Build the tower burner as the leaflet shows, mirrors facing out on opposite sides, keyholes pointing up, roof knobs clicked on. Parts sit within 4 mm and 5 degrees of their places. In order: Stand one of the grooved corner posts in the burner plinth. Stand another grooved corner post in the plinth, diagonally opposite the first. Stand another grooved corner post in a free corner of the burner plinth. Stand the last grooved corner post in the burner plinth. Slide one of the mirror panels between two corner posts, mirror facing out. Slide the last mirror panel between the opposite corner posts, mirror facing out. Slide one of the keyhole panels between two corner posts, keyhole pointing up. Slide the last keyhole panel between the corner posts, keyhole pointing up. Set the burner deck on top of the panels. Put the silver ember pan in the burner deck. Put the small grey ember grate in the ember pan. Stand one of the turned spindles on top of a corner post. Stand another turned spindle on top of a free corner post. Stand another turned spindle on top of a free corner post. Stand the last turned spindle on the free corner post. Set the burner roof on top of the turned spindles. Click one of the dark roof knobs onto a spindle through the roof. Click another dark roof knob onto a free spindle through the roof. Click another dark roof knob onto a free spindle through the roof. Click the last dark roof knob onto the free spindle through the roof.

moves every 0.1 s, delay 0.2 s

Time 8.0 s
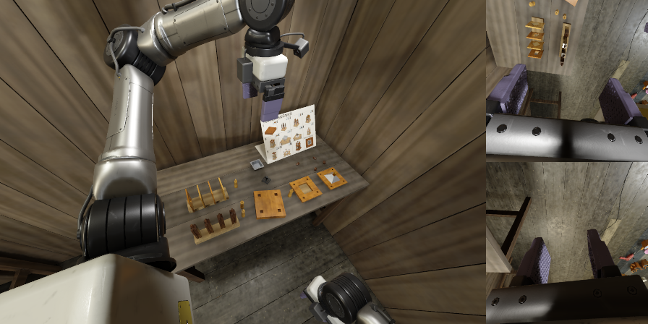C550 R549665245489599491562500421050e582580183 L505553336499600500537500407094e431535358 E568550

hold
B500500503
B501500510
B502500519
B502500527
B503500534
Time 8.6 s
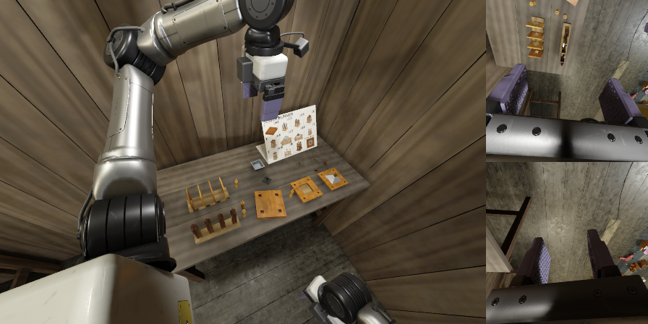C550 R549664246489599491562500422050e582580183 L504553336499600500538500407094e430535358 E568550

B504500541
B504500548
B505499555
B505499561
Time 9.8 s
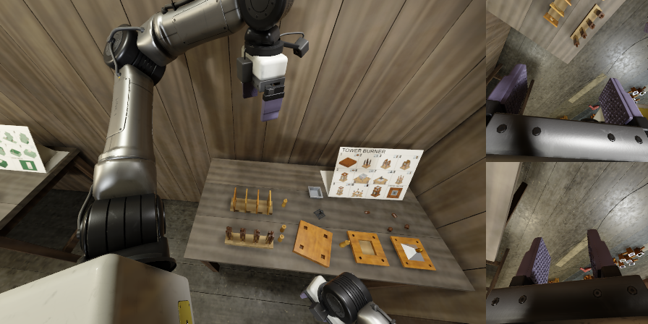C550 R553665247489599491563500423050e587580186 L507553337500600500539500408094e433535358 E568550

B507495583
B506495582
B505494580
B505494577
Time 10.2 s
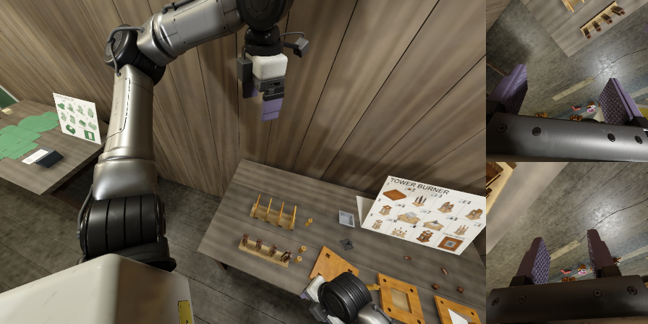C550 R552665250489599491564500423050e586581189 L505554339500600500540500408094e431536360 E568550

B505495573
B504495568
B503495563
B503495558
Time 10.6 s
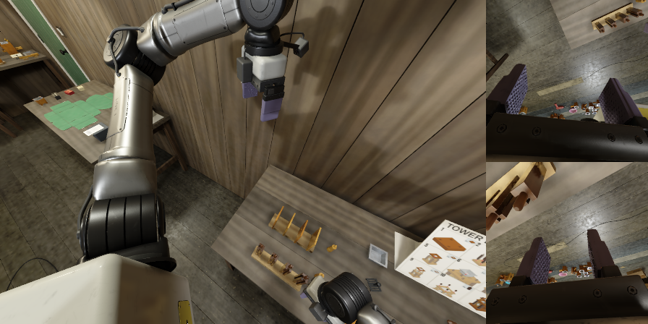C550 R548668249489599491563500423050e582583187 L502556339500600500539500408094e428538359 E568550

B502496552
B502497546
B501497539
B501497531
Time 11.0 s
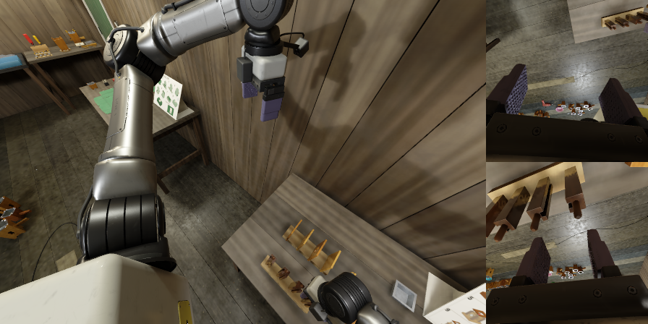C550 R554666248489599491563500422050e587581186 L508554338500600500539500408094e434536360 E568550

B501498523
B500499515
B500500508
hold
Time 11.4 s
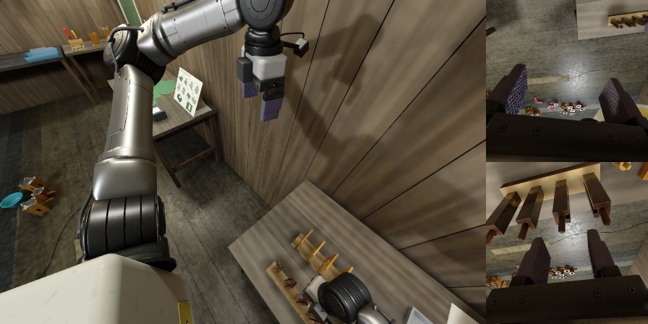C551 R551662247489599491562500422050e584578185 L507551337500600500538500407094e432533359 E568550

hold
hold
hold
hold
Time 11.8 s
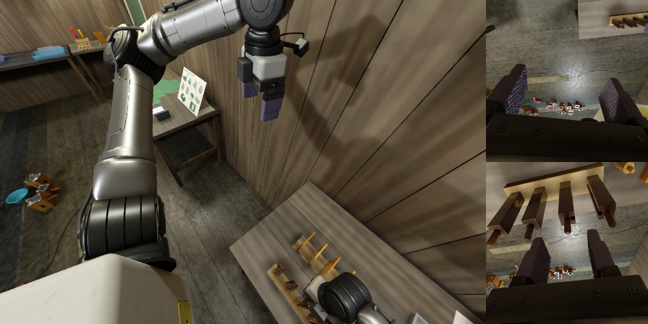C551 R551662247489599491562500422050e584578185 L507551337500600500538500407094e433533359 E568550

E497500
E484502
E462505
E433508
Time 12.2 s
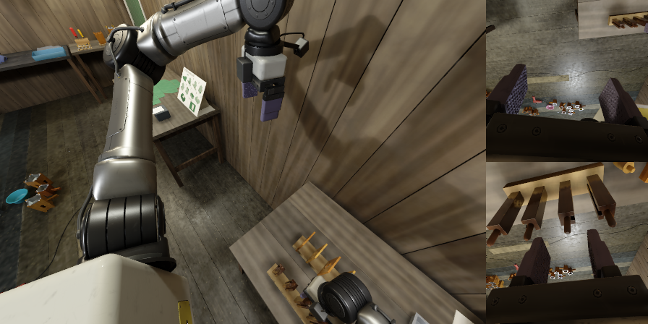C551 R551662247489599491562500422050e584578185 L507551337499600500538501407094e433533359 E568550

E404511
E378514
E357517
E341519
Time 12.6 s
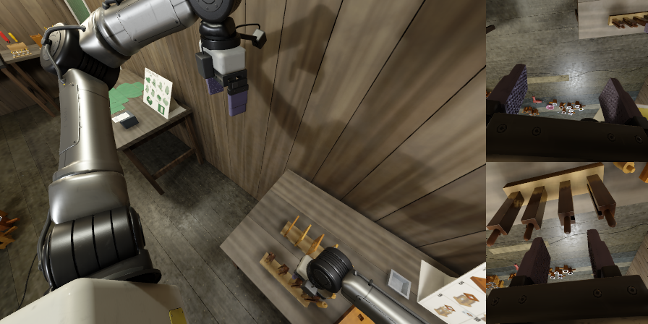C552 R549667256491599490575500434050e592582200 L489555337499600500553501415094e413537346 E555552

E332520
E330520
E334519
E345518
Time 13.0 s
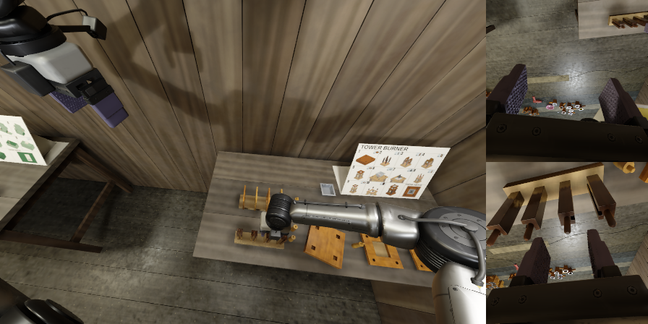C555 R527663281498599486599500489050e595578260 L432551313499600500592501462094e364533276 E517556

E363516
E386513
E414510
E444506
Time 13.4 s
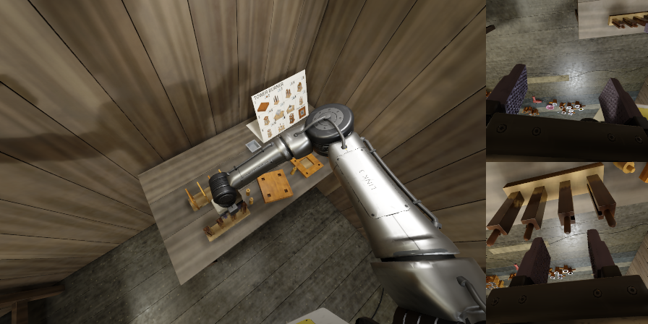C560 R485663286508599488583500556050e550579314 L392552248500600500595500531094e365534176 E478561

hold
hold
hold
hold
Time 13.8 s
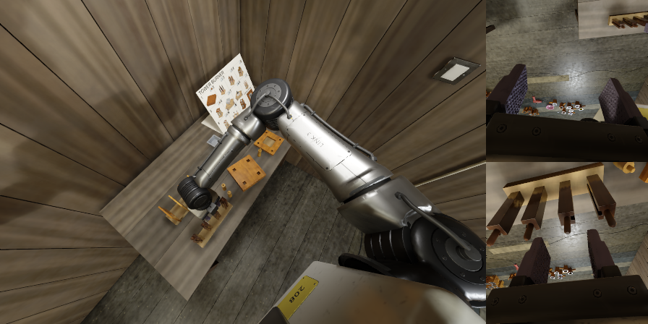C563 R469658281511599492557500582050e519573330 L395546212500600499578500563094e395528136 E461563

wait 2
R500501500
R500505500
R501511500500500500490
R501522500500499500500
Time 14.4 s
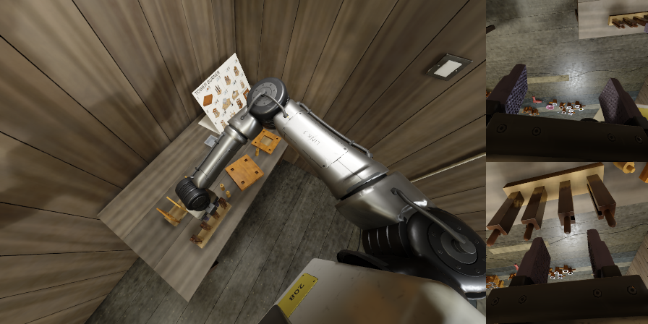C563 R468658280512599492555500583050e517573331 L396546210500600499576501565094e397528133 E460563

R501530500
R500532500
R500529501
R500522501e497513495
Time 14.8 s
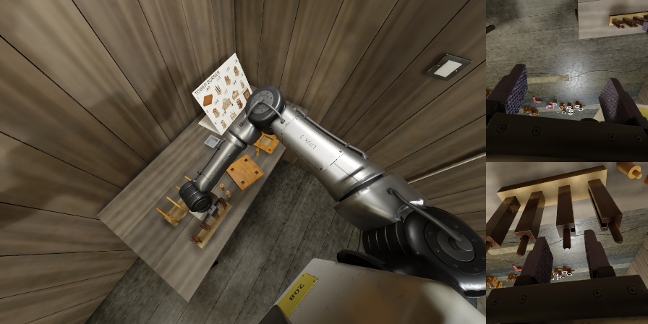C563 R468667280512599492555500584040e516580330 L396546210500600499576501565094e397528133 E460563

R500513500e496506496
R500506500
hold
hold
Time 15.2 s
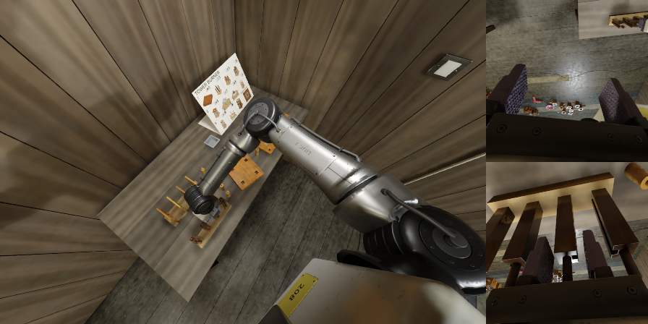C563 R468676281512599492555500584040e515586328 L396546210500600499576501565094e397528133 E460563

R500499500500500500460
hold
hold
hold
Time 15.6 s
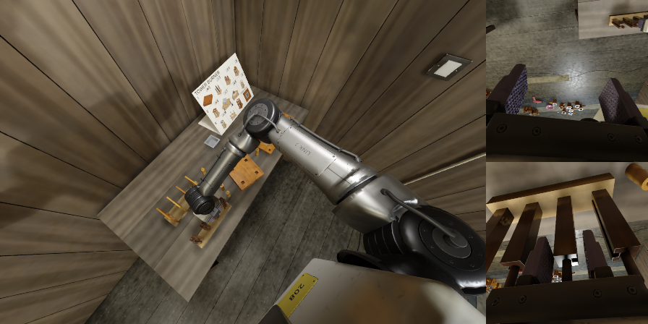C563 R468677281512599492555500584040e515586328 L396546210500600499576501565094e397528133 E460563

hold
hold
hold
hold
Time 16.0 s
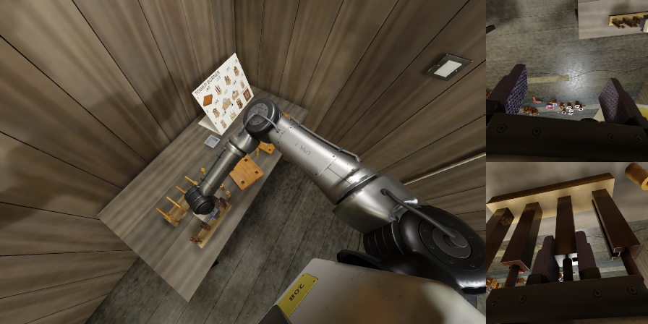C563 R468677281512599492555500584024e515586328 L396546210500600499576500565094e397528133 E460563

R500494500
R499486499
R498476499
R496468498500498500500
R493460499500494500500
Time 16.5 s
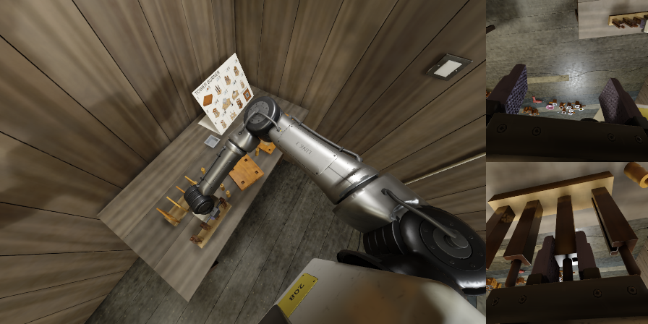C563 R468674280512599492555500584024e515584328 L396546210500600499576500565094e397528133 E460563

R491455502500490500500e496468502
R491457511500486500500
R494464521500484500500
R498475532500483500500
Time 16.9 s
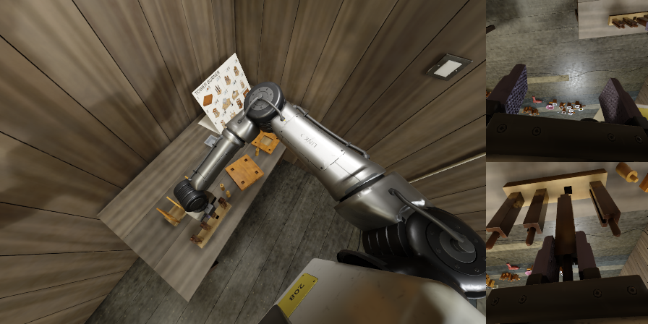C563 R466660280512599493550500587024e515573330 L396546210500600499576500565094e397528133 E460563

R500483539500483500500
R504489543500483500500
R511492543500482500500e524490511
R520494540500482500500e529488512
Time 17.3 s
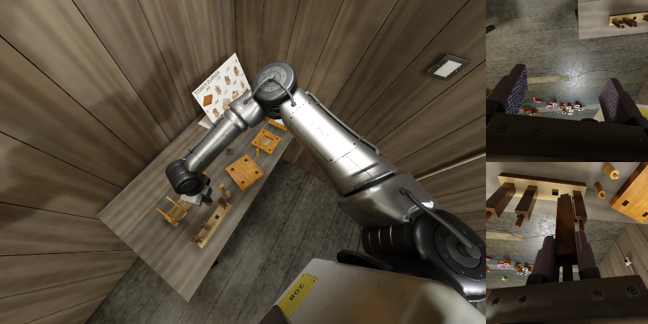C563 R464646293513599497524500597024e520565333 L396547210500600499576500565094e397528133 E460563

R527494535500482500500
R535495528501482500500
R540496521501481500500
R543498515500481499500
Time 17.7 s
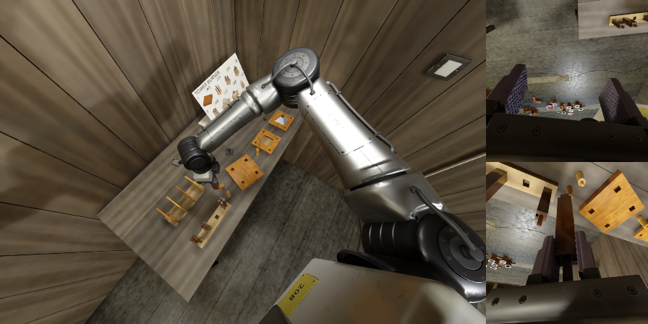C563 R472643310514599500498501600024e533560338 L396546210500600499576500565094e398528133 E460563

R543501512500482499500e540493507
R539509511500483500500e536497505
R533518511500484500500
R523530512500483500500e520522502
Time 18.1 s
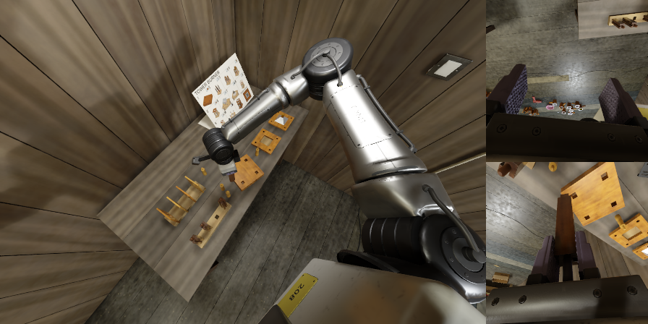C563 R489642317513599504470500595024e550558343 L396546210500600500576500565094e397528133 E460563

R513539512500483500500e513531501 Le500500500
R504543511500486500500
R499541510500490500500
R496531507501495500500
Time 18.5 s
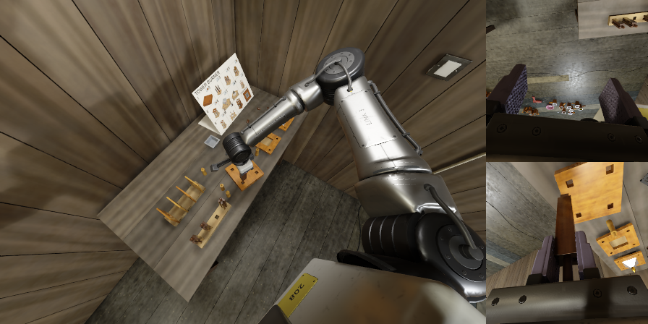C563 R500654323512599507447500585024e560565344 L396547210500600499576500565094e397528133 E460563

R496519504501498500500
R498508502
hold
hold
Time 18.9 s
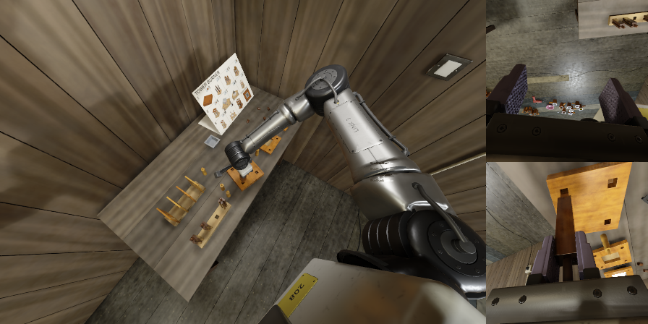C563 R499667325511599509439500579024e556574343 L396546210500600499576501565094e397528133 E460563

hold
R499500499
R500502499
R500503498
R500502498
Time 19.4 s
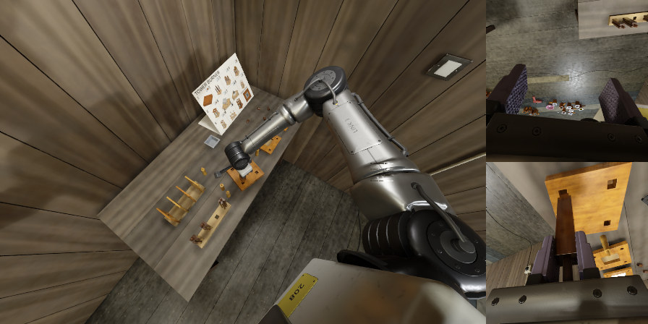C563 R499668326511599509439500579024e556574343 L396546210500600499576501565094e397528133 E460563

R500502499e503508499
R500504500e507512499
R501505500
R500505500
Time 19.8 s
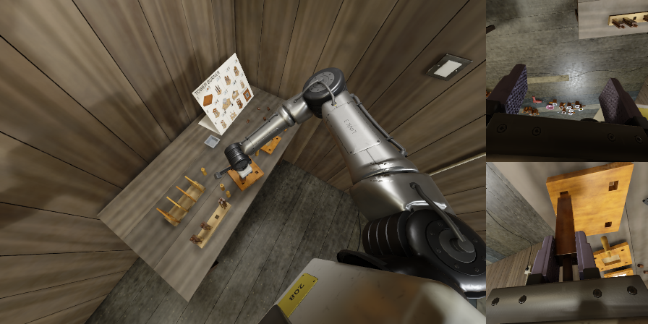C563 R499669325511599509439500579024e556576343 L396546210500600499576501565094e397528133 E460563

R500505500
R500505500
R500505500
R500505500
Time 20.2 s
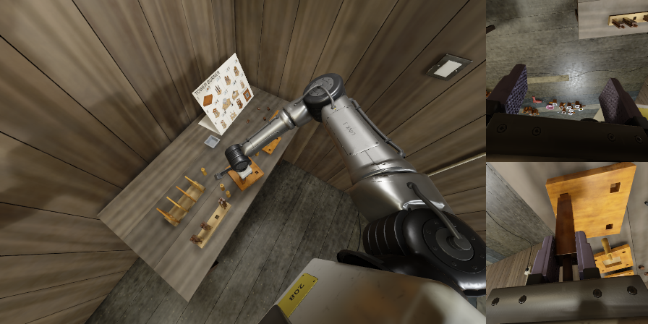C563 R499672325511599509439500579024e557579342 L396546210500600499576500565094e397528133 E460563

R500505500
R500505500
R500505500
R500505500
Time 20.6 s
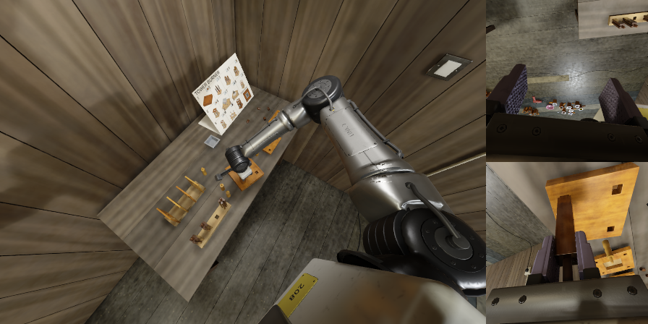C563 R499674325511599509439500579024e557580342 L396546210500600499576501565094e397528133 E460563

R500504500
hold
hold
hold
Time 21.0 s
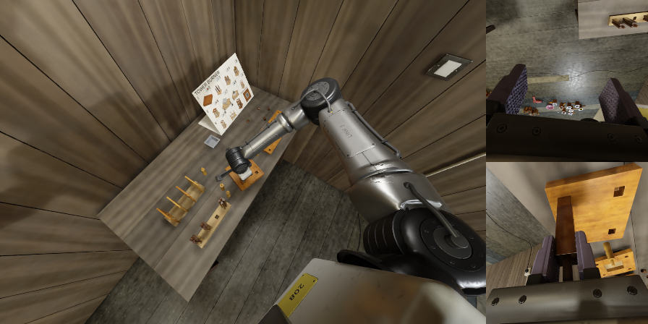C563 R499676325511599509439500579024e556582342 L396546210500600499576501565094e397528133 E460563

R500500501500500500513
hold
hold
hold
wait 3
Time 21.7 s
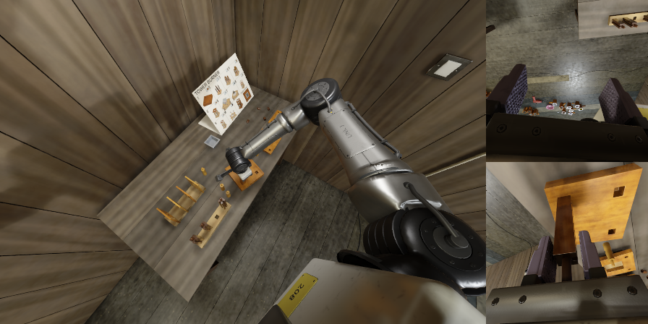C563 R499676325511599509439500579036e556582342 L396546210500600499576501565094e397528133 E460563

hold
R500493499
R500484499
R500473501
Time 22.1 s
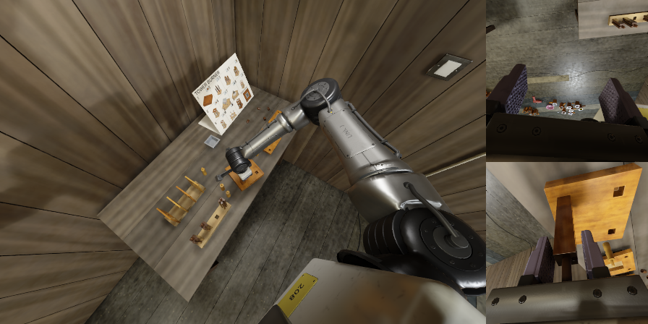C563 R499676325511599509439500579037e556582342 L396546210500600499576501565094e397528133 E460563

R499466500
R496468496500499500500
R492476489500497500507e494486501
R484486477499493500500e481490500
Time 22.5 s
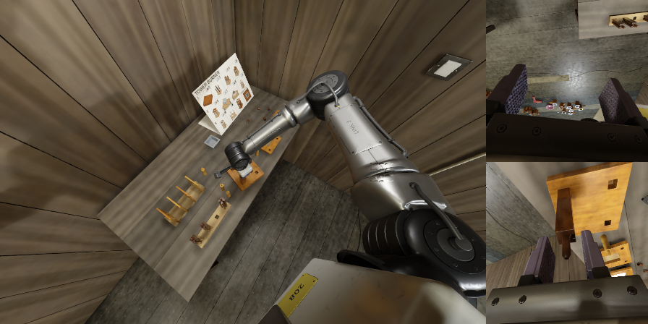C563 R499666325511599509439500579037e559576343 L396546210500600499576500565094e397528133 E460563

R475492467499488500513
R470498460500485500500
R468501458500485500500
R469504459500486500500
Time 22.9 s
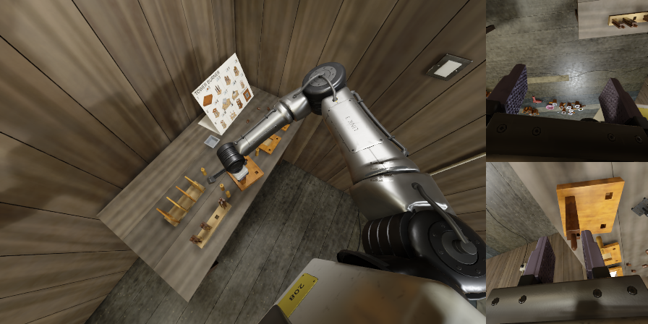C563 R492658316510599509431500572039e552572343 L396546210500600499576500565094e397528133 E460563

R472504464500487500500
R480503473500491500500
R488502483e480502492
R495501492
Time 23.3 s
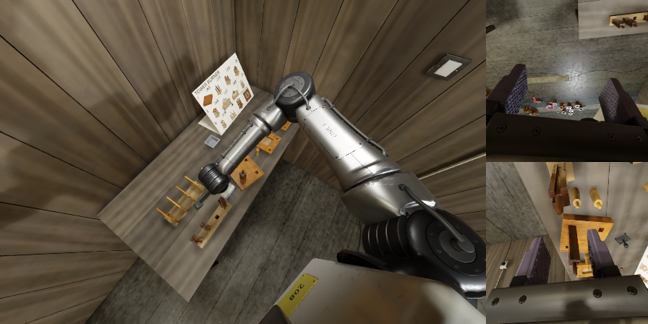C563 R481659301508599511418500558050e533576338 L396546210500600499576501565094e398528133 E460563

R498500498
hold
hold
R500505500
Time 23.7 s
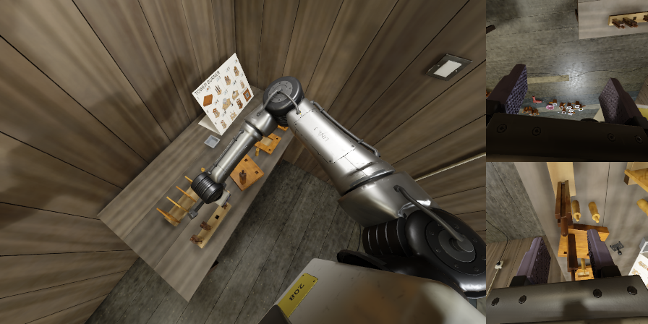C563 R476660294508599512415500553050e528576336 L396547210500600499576501565094e397528133 E460563

R500511499500500500490
R501520498
R501527498500501500500
R500529499
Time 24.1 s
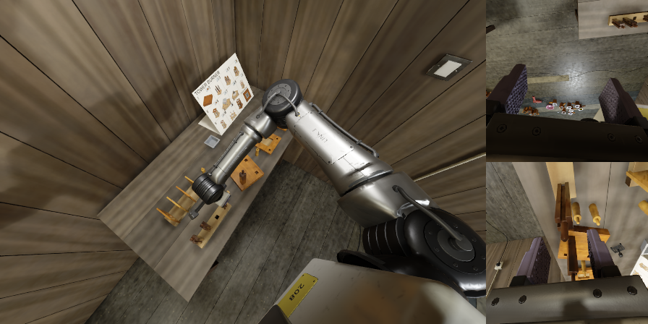C563 R476663294507599512415500553050e527578336 L396547210500600499576500565094e397528133 E460563

R500526499
R500519500
R500513500
hold
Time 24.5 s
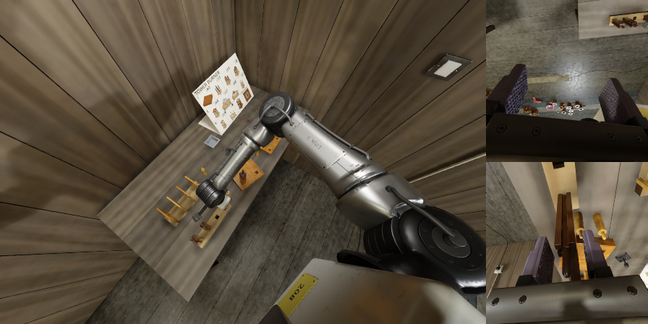C563 R476675294508599512416500554040e526586333 L396547210500600499576501565094e397528133 E460563

R500502500
hold
R500500500500500500460
hold
hold
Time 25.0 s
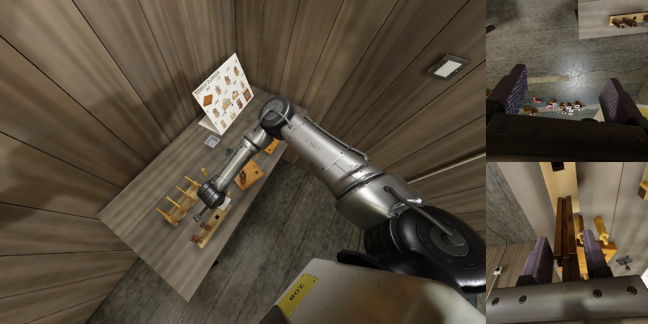C563 R476677294508599512416500554040e526588333 L396547210500600499576501565094e397528133 E460563

hold
hold
hold
hold
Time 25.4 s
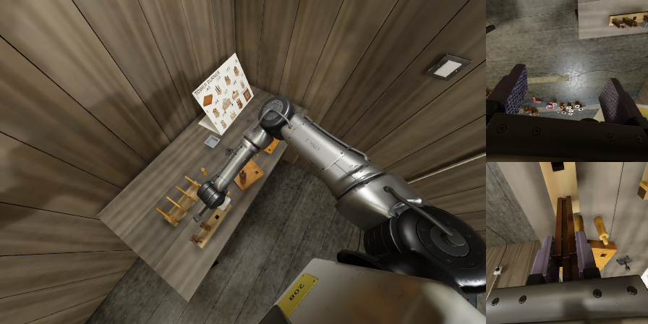C563 R476677294508599512416500554024e526588333 L396547210500600499576501565094e397528133 E460563

hold
R500494500
R500486500
R500477502e501482505
R501470504500501500500
R502464510500502500500
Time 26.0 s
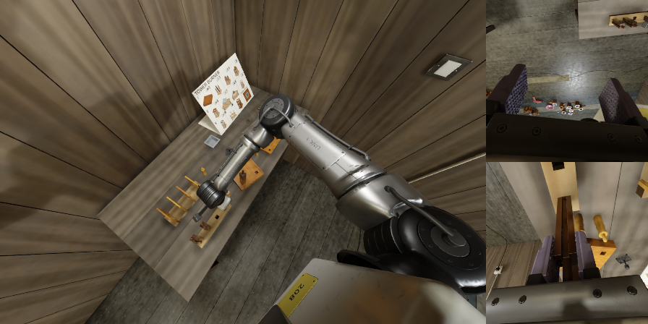C563 R476674294508599512416500554024e526587333 L396547210500600499576501565094e397528133 E460563

R503462517500503500500
R505468526500504500500
R507477534500506500500
R509488542500506500500
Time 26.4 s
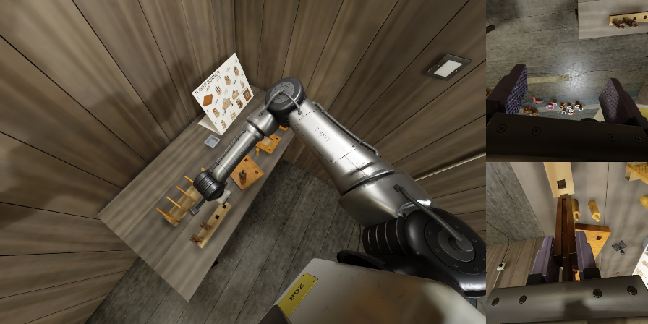C563 R477660298507599511417500556024e530576337 L396546210500600499576500565094e397528133 E460563

R510496547500506500500e528490508
R513500549500507500500
R515502549500507500500
R517503548500506500500
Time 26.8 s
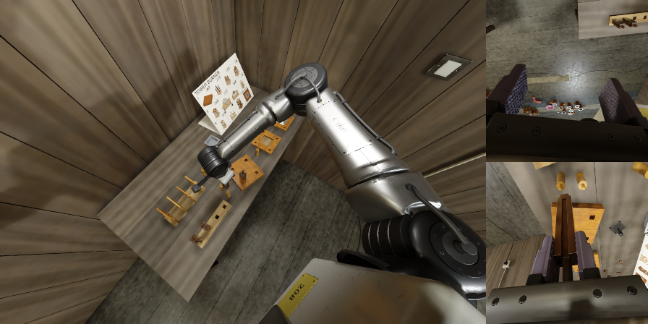C563 R480653315508599510423500563024e542570341 L396546210500600500576500565094e397528133 E460563

R520503546501506500500
R523503545501506500500e524499502
R525505543500507500500e524498502
R526509541500507500500e520501501
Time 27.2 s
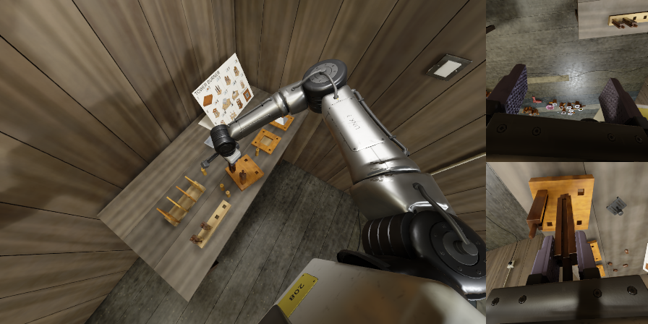C563 R488655336509599510429500571024e554570343 L396547210500600499576500565094e397528133 E460563

R526514536500506499500
R520519528500504500500
R515527520500503500500
R509524510
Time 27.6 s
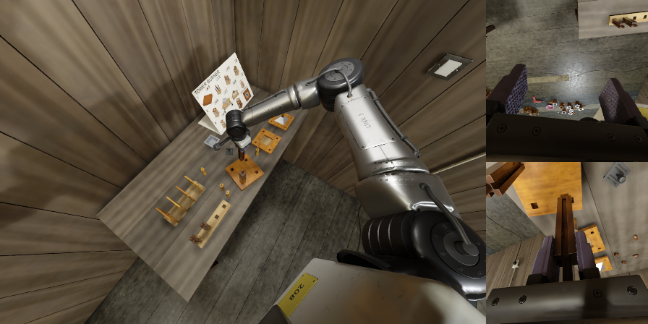C563 R497657352511599509436500577024e563570344 L396546210500600499576500565094e397528133 E460563

R504516504501501500500
R501507501
hold
R500500500
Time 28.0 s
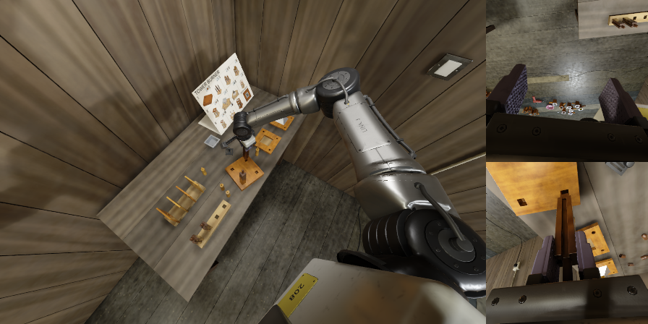C563 R503667359511599508439500579024e564575343 L396546210500600499576501565094e397528133 E460563

hold
R499500500
R500502499
R500504499
R500505500
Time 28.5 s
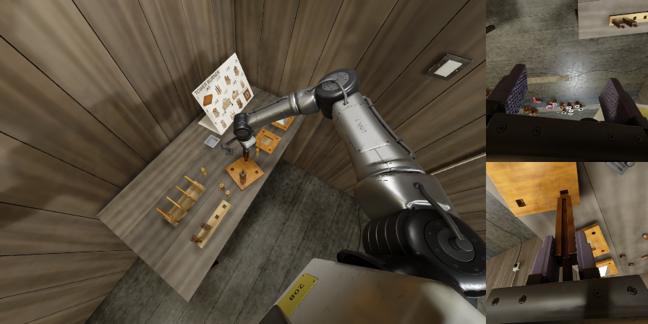C563 R503668359511599509439500579024e564576343 L396546210500600499576501565094e398528133 E460563

R500505500
R500505500
R500505500
R500505500
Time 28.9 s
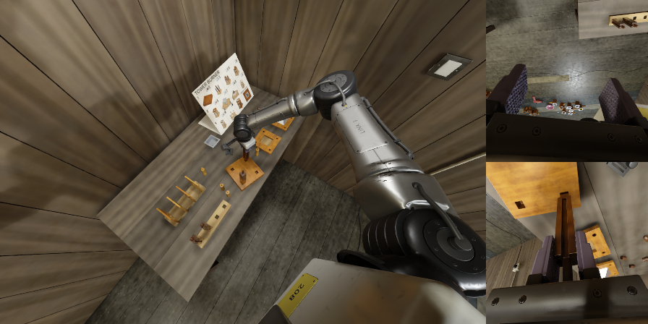C563 R503670359511599509439500579024e564577343 L396546210500600499576501565094e398528133 E460563

R500505500
R500505500
R500505500
R500505500
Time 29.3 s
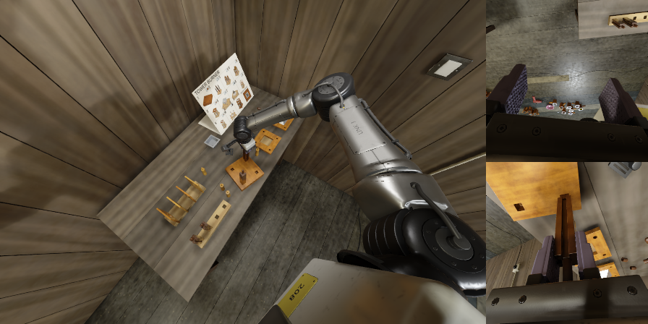C563 R503672359511599508439500579024e563579343 L396546210500600499576501565094e398528133 E460563

R500505500
R500505500
R500504500
R500503500
